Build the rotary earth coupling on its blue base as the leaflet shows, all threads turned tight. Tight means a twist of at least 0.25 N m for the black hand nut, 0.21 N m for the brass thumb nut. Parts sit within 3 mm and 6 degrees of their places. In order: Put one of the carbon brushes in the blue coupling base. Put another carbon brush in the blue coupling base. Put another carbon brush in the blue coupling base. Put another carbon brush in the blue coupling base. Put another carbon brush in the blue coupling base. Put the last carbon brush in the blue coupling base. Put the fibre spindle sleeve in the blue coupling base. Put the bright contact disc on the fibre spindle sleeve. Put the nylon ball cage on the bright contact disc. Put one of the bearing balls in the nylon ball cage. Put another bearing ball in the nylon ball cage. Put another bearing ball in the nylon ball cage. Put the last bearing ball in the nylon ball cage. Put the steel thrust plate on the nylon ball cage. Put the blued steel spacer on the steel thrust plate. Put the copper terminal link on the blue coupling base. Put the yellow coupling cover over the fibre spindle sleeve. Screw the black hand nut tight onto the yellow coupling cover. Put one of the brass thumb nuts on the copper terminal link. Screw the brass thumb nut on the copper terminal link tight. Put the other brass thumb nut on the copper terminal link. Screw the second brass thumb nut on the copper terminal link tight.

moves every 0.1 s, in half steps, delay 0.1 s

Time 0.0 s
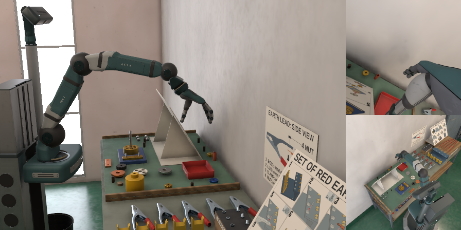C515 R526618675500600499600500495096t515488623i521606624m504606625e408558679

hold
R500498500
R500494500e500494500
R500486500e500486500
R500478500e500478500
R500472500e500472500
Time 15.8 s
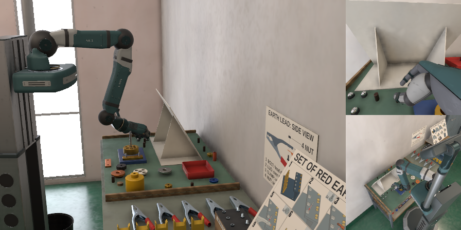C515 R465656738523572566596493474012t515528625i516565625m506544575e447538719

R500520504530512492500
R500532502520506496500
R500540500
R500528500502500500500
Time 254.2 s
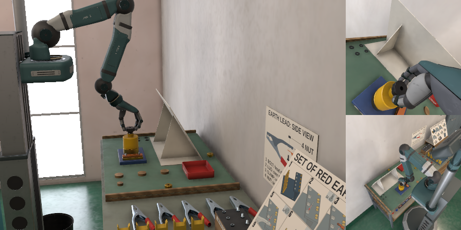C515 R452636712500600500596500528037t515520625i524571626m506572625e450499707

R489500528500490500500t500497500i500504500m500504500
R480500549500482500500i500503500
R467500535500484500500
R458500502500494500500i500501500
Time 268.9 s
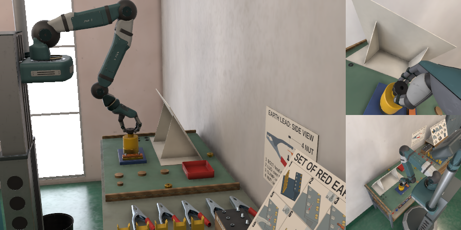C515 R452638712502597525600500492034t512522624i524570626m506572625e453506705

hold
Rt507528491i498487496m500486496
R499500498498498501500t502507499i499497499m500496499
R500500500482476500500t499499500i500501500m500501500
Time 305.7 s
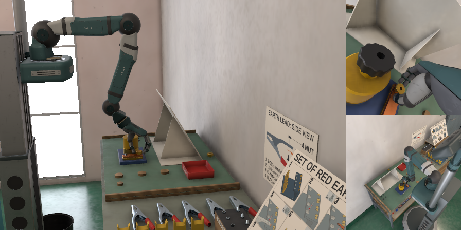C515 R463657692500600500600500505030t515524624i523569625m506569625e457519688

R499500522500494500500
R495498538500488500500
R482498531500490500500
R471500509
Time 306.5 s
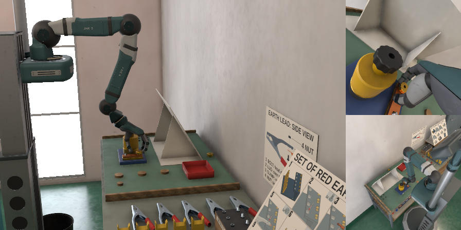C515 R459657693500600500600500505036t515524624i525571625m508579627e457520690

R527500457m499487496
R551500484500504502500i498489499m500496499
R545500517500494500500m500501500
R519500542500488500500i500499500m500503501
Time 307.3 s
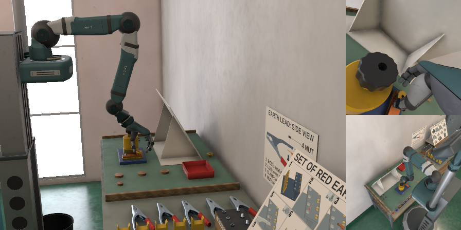C515 R465657697500600500600500510034t512519625i524569625m506569625e457518692

R454500477502506500500t503504499
R483500453500514500500t498500500
R495502443500518502500
R502502443500518502500m498488498
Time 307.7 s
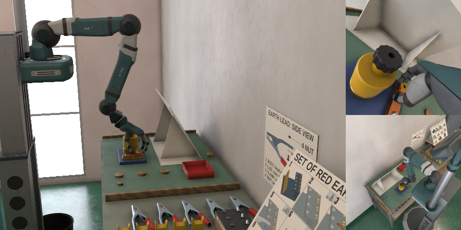C515 R459657693501600500600499505034t517526624i525571626m508579627e457520690

R527500457500514502500t499499500m499488497
R552500482500504500500i497489499m500496499
R545500517500494500500m500501500
R518500544500488500500i500499500
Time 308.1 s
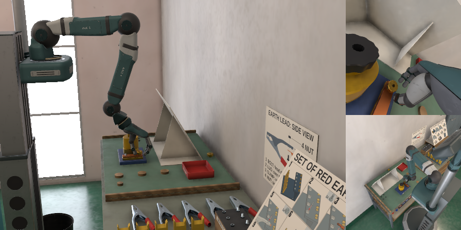C515 R466657687500600500600500499028t515525624i523568625m506567624e457519683

R501498554500484500500
R496500552500484500500t511503501i501502500
R485500537500490498500t518508501
R476500513t513512500
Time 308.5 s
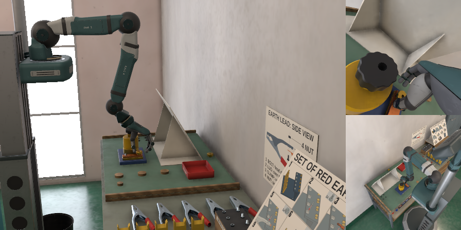C515 R466657697500600500600500510035t512519625i524569625m506569625e457518692

R479500478502506500500t503504500
R492500457502514500500t498500500
R499500469
R501500488
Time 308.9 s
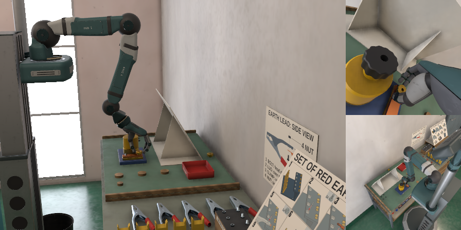C515 R463657693500600500600500504028t517526625i524569625m506569625e457519690

hold
R500500498500500500500
hold
Rt499500500
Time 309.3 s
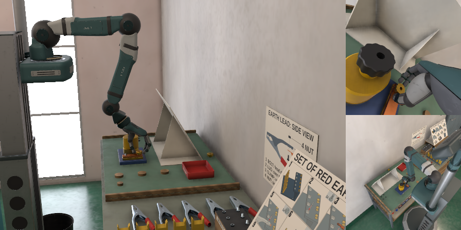C515 R463657692500600500600500504029t516525624i524569625m506569625e457519688

R500500502492488498500t499497500i500503500m500503500
R499502504478468497500
R497502505468454494500
R497502505465450491500
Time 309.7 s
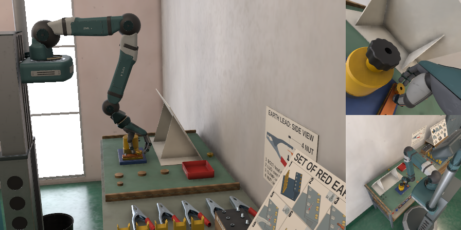C515 R463658692502599490598500519034t515523624i524572625m506571625e457520689

R499502506473460491500t500506500i500495500m500496500
R499502504487480495500
Rt500506500i500495500m500496500
Rt500501500i500495500m500496500
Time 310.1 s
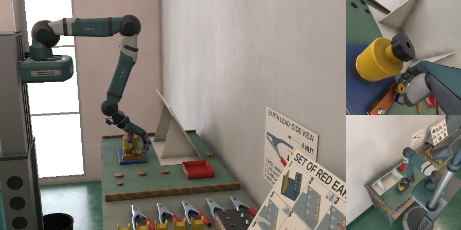C515 R463658692511597476591500541027t515526625i524568625m506568625e457521692

Rt500499500i500495500m500496501
Ri500497500m500496501
Rt500503500m501500500
Rt502519495i498492498m500494497
Rt504533487i497485494m499487493
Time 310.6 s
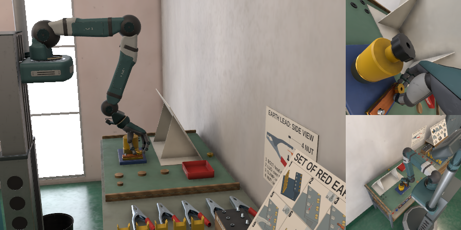C515 R463658693511597476591500540024t515525625i524565626m506565626e457521692

Rt505541480i496479492m499481491
hold
Rt505540481i497478491m499481491
R503498497507510504500
R503498495521530507500
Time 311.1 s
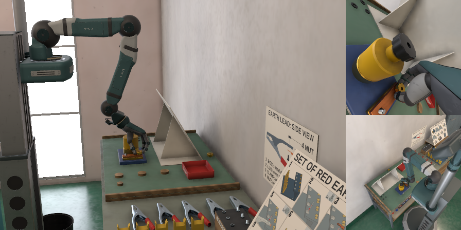C515 R462658693511597477592500540020t515530624i523565626m507564625e457521692

R504498493531546509500
R504498493535552509500
R504498493536552505500
R502498492535552500500
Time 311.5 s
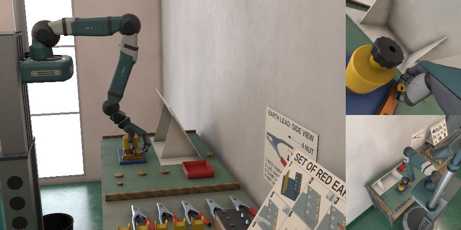C515 R462658692501600494599500514018t512530624i525563625m506564625e457520689

R500498492536552496500t511539481i496481492m499480490
R498500489536552494500
R498500491528540494500t516539481
R498500493515522497500
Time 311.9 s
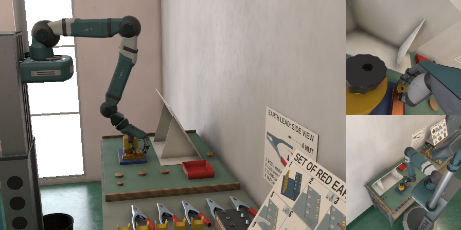C515 R463658692505598519597500477017t507531623i524561625m504564625e458523686

hold
R501500496t517537481i496479491m502481491
hold
Rt510520493i497489496m501490496
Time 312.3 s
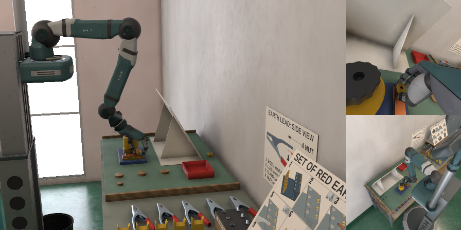C515 R462658692508597525595501468016t507532623i525562625m503563624e458524685

Rt499500500i498500500m499500500
R504498501489486502500t498498500i498502500m499502500
R503498503470460505500t499496500i499504500m499504500
R502498507458440504500t502491500i500509500m500510501
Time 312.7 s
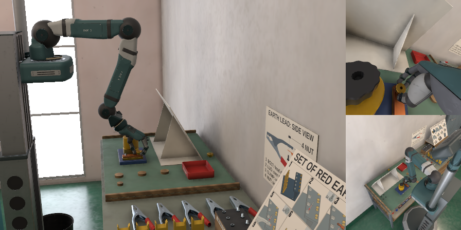C515 R463658692507597522596500471019t506529623i526564625m503564624e458523685

R502500509452432501500t506491501i499509500m502509501
R498500510453432497500t507493501i498506500m503504501
R496500509453432491500t506498501i498501500
R496500507463446491500t504506500i499495500m502496500
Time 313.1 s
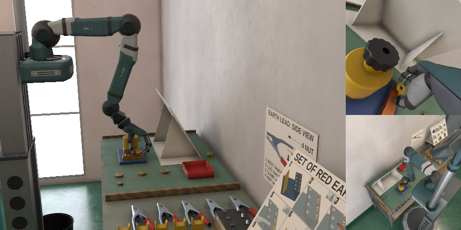C515 R463658692502600492599499517037t511521624i525573625m504573625e457520689

R499502504481472495500t502506500m501495500
R500500502t501505500i500495500m501495500
Rt500503500i500495500m500495500
Rt500503500i500495500m500495500
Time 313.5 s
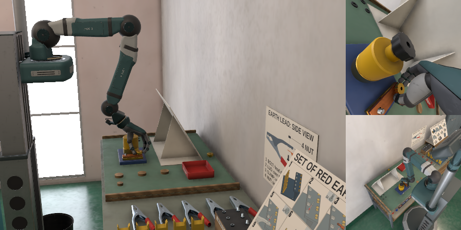C515 R463658692511596476591500541028t515526624i524568625m506568625e457521692

R500500500t500503500i500495500m500495500
Rt500499500i500499500m500499500
Rt502515496i499492498m500493497
Rt503530489i498485495m499487494
Rt505540481i497479491m499481490
Rt505538482
Rt506539481i496478491m499480490
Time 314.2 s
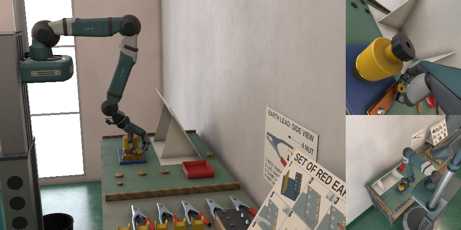C515 R463658692510597476591500540019t515529624i525564625m507563625e457521692

R500500500508512502500m498481491
R501498496521532507500
R503498495531546509500
R503498495535550508500
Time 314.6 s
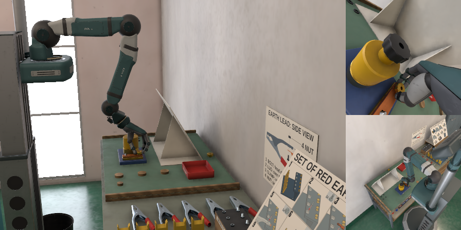C515 R462658692505599485596499527018t512530623i526563625m504563625e457521691

R503498495536552505500
R502498492534552502500
R500498492535552498500t514537482m501481491
R498500491536552494500
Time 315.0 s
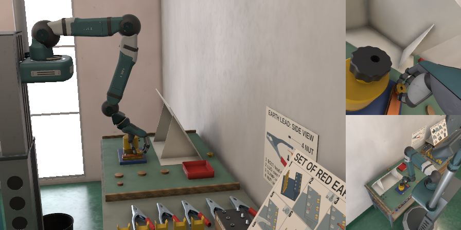C515 R463658692501600509600500490016t506531622i526561625m504563625e457521687

R498500493528540494500t518537482
R499500496515522496500t519536483i494480491m502481491
hold
Rt519536482i494478490
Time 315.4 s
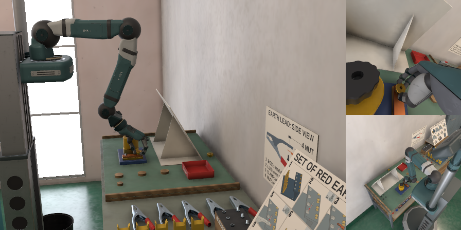C515 R463658692508597525595500468016t506532622i526562625m505563625e458524685

hold
Rt509520494i497488496m498491496
R501500506t498500500i499500500m499500500
R501500506500498500500t499498500i498502500m499503500
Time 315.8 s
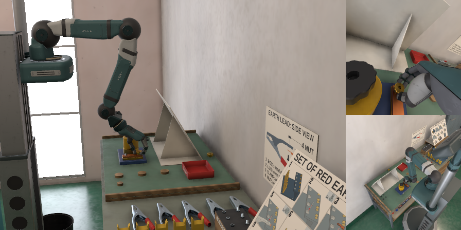C515 R462658691509597525594500467017t508531623i526563625m507562625e458524684

Rt500496500i499504500m500504500
Rt503491500i500509500m500509500
Rt506491501i499509500m500510500
R500482502t506494501i499505500m500507500
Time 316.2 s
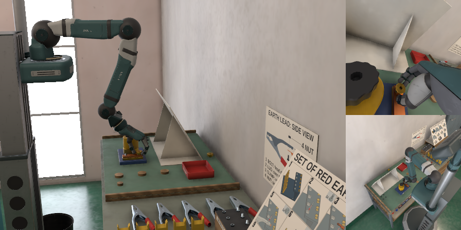C515 R463658692508597525595500468030t508524623i525570626m507569625e458524685

R500452500t505498501i499500500m500501500
R504422501498498501500t503501501
R506402499495494503500
R510392500495492505500
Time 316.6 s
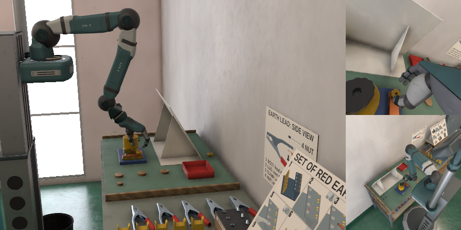C515 R463646692507597524595500469036t514521624i524572626m507573625e457515685

R514392503494492507500
R519392505494492507500
R530394505494492507500
R540398504494490507500
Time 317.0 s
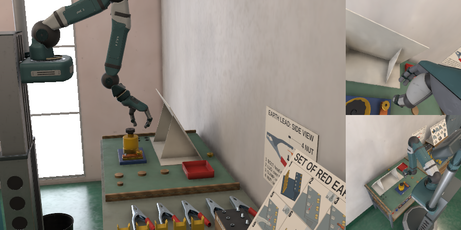C515 R466623692502598520597503474035t515522625i524572626m507572625e448487685

R548402506494490507500
R556406505494490507500
R562408507495492505500
R568412506495492505500
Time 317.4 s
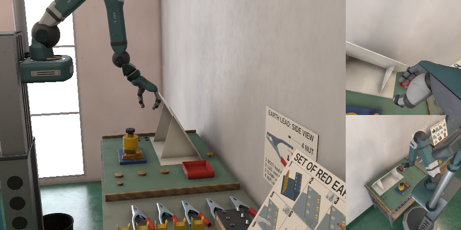C515 R476603693496599516598507481035t515522625i524572626m507572625e432466686

R570414507495492505500
R568420506497492505500
R560430506497494505500
R544450505497494503500
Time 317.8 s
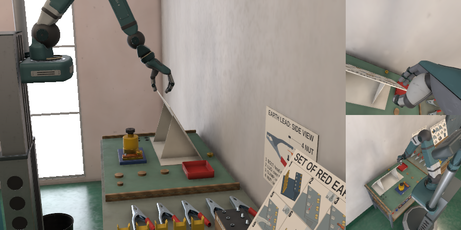C515 R490586693492599512599510486035t515522625i524572626m507572625e421457686

R522476503
hold
hold
hold
B504500500
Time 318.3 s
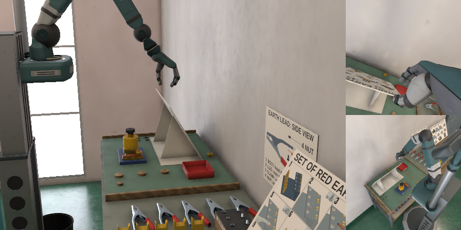C515 R494581694491599511599511488035t515522625i524572626m507572625e418455686

B513500500
B522500500
B521500501
B511500501
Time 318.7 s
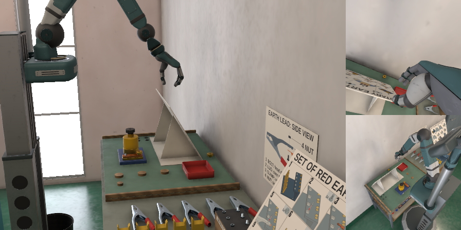C515 R500581695491599511599510488035t515522625i524572626m507572625e423455687

hold
hold
hold
hold
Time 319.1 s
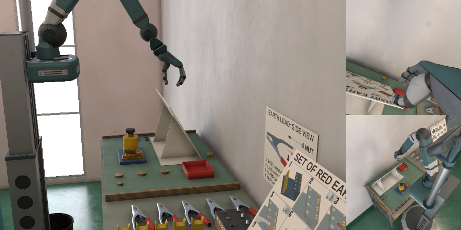C515 R501581695491599511599510488035t515522625i524572626m507572625e426455688

hold
hold
hold
hold
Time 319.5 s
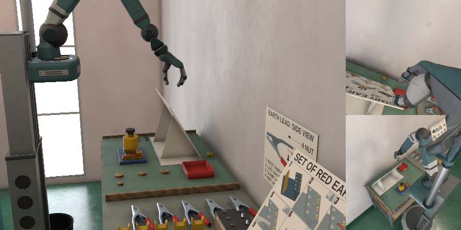C515 R502581696491599511599510488035t515522625i524572626m507572625e426455688

hold
hold
R498504500
R500518500e500518500
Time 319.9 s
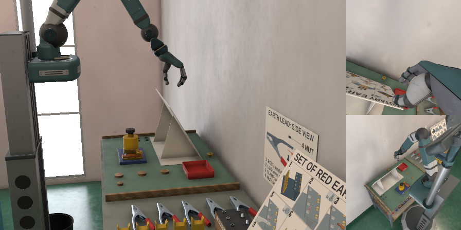C515 R502581696491599511599510488035t515522625i524572626m507572625e426455688

R500534500e498534500
R500536500e496538499
R500524500e498526500
hold
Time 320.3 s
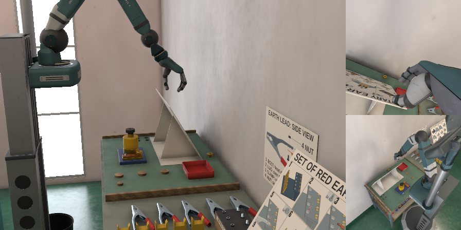C515 R502588696491599511599511488035t515522625i524572626m507572625e426461688

hold
hold
hold
hold
R517524504
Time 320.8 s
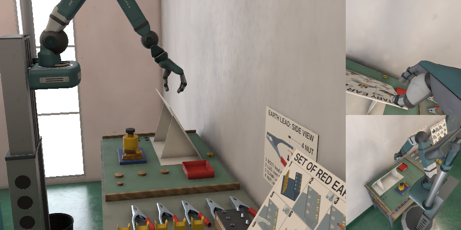C515 R502588696491599511599511488035t515522625i524572626m507572625e426462688

R537550507500498500500
R563566513
R580568518500498500500
R582572518500498498500
